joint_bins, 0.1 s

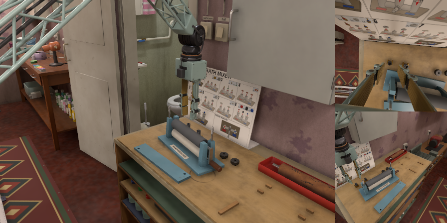R joints -12 52 77 0 53 18, 938 199 113, -2 -1 -100, -9 -100 1, 52. Torso joints 164. Base. Camera 151 -632 591, 58 72 -38, 78 -62 0

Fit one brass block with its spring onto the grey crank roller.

128 129 127 128 128 132 75 128 128 128 128
